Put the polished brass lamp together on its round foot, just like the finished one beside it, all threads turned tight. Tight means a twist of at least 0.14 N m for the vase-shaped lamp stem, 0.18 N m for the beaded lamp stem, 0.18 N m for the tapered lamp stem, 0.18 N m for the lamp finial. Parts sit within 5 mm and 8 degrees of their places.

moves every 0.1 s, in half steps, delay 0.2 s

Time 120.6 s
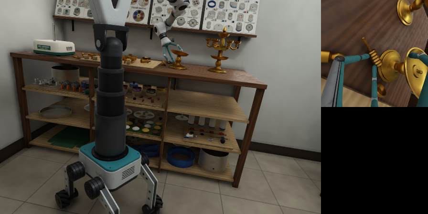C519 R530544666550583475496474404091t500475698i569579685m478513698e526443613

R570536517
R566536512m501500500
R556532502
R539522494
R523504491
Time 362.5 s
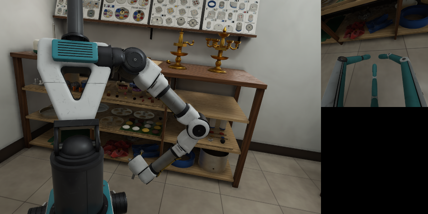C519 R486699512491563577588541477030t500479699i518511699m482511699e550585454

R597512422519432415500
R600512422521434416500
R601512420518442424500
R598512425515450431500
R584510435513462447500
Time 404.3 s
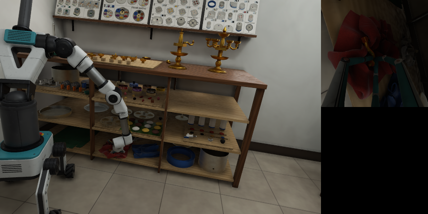C519 R431733620486568572579464549000t500491697i502499697m498507696e433594560

R499488494509500501500
R502484494509500501500t500500502i499502502m497497503
R503482492509500501500t500501502i498501502m499497502
R502482494509500501500t500503501m502496501
Rt500505500i496499500m505496499
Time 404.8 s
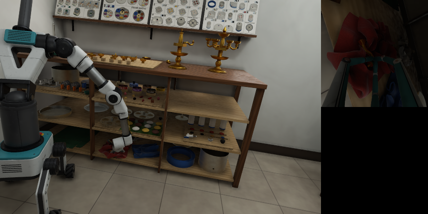C519 R431731619486564575579462548001t500490699i503500699m494505700e433595558

R499492497t500507499i499501499
Rt500503499i498500499m503498499
R500496500t500506497i493497496m509495496
Rt500502498i495497497m506497497
R499496502500502500500t500496499i503502498m498501498
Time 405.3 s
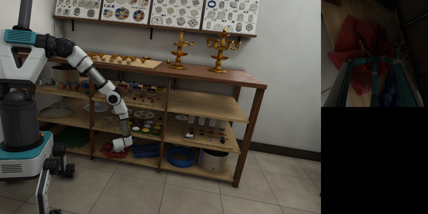C519 R431730619486562577579461546000t500493699i504502700m494503700e433595557

R497496501497504501500t500489500i511506499m491506499
R499494502497506501500t500489501i512507500m489506500
R499494502498506499500
R499496502498506499500
R499496502498506499500m499501500
R501496503498506499500
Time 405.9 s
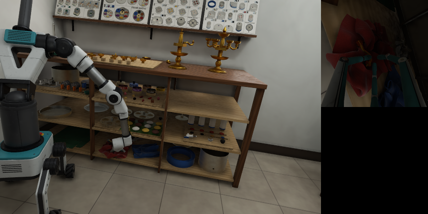C519 R431729619489563577581461544024t500481700i516509699m484509699e434594557

R499496502498506499500
hold
hold
R500494500500502500500
hold
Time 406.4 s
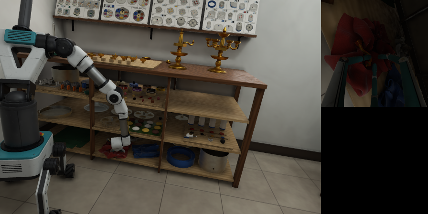C519 R432730620492564576582461542025t500481700i516509699m484509699e435593557

hold
hold
R500500500
R500504500497500501500
R498508499496500500500
R500508500496500500500
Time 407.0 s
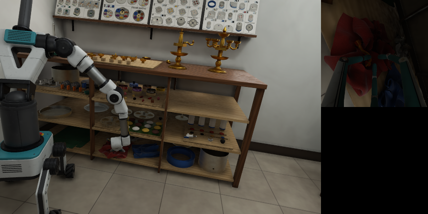C519 R432730620492565576583462541025t500481700i516509699m484509699e434593557

R498508499496500500500
R500508500496500500500
R498506499496500500500
R498504499496500500500
R498502499
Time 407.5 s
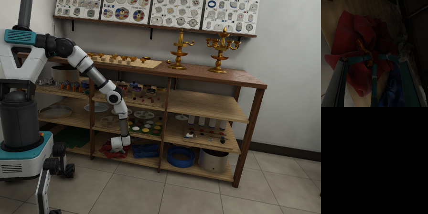C519 R432733620492567574583463542025t500481700i516509699m484509699e433594558

hold
R498500499
hold
hold
R500498500t500499500
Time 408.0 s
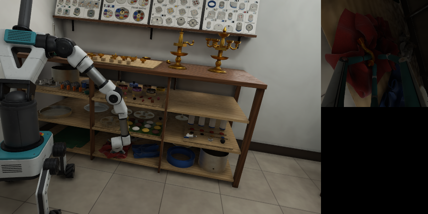C519 R432733619492568573583464543024t500482700i516509699m484509699e433594558

hold
Rt500498500
hold
Rt500502500i498499500m502499500
Rt500504500i496498500m504498500
hold
Rt500504500i496498500m504497500
Rt500500501i496498500m504497500
Rt500499500i496498500m500499500
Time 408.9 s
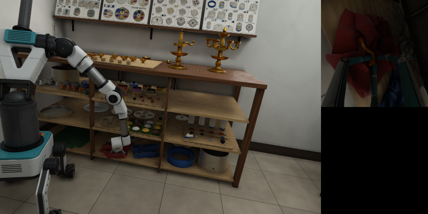C519 R432734619492568573583464543016t500485699i512507699m487508700e433594558

Ri496498500
Ri496498500
Ri496498500
Ri496498500
Ri499499500m502499500
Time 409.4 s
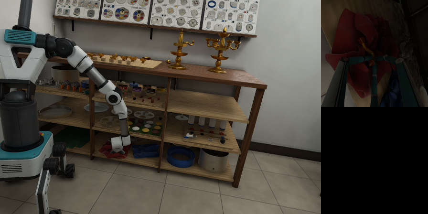C519 R432734620492568573583464543012t500484699i507504699m487507700e433594558

Rt500504499i495497498m506497498
R498498499
Rt500504499m505497498
Rt500504499
hold
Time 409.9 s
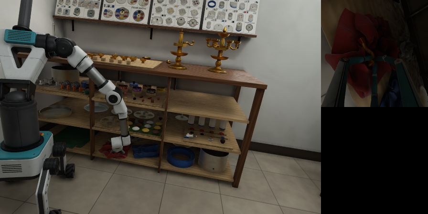C519 R432734620492568573583464543009t500486699i505504699m490507699e433595558

R500498500
hold
R500500500t500504499i495496498m505496498
Rt500505499i494496497
Rm506496498
hold
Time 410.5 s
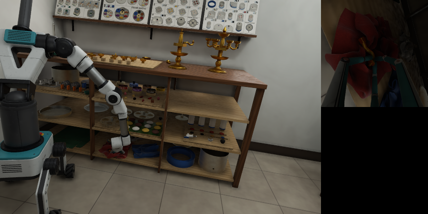C519 R432734620492568573583464543009t500486699i505504699m490507699e432595558

hold
hold
R500500500
hold
hold
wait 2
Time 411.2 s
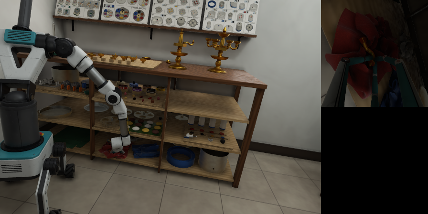C519 R432734620492568573583464543008t500487699i505504699m491507699e432595558

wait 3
R498498499
R498496499
R498494499
R499492497
R499492494t500504499i495496498m504496498
R498492492t500504499m503496499
R498492489
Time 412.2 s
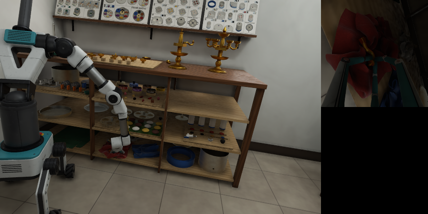C519 R432734619492568573583464543007t500486699i504503698m492507699e433594558

R498494484
R497494482
R497496482
R496496483
R496496483
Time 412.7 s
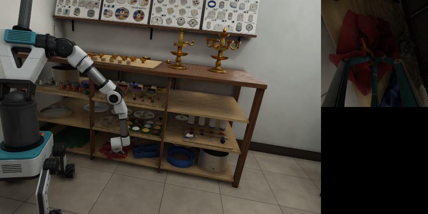C519 R431733616492568573583464543005t500487699i502502698m492507699e434594556

R495496485
R499496487
R498496492t500504499i497498499m504496498
hold
hold
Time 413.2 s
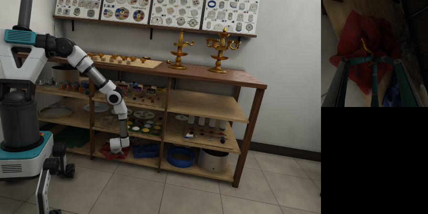C519 R431733613492568573583464543004t500487699i502501698m492507699e434593555

R500496500i497498499m504495498
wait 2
R498498499
R499500497
R499502494
R498502489t500504499i496498499m505495498
R495502485
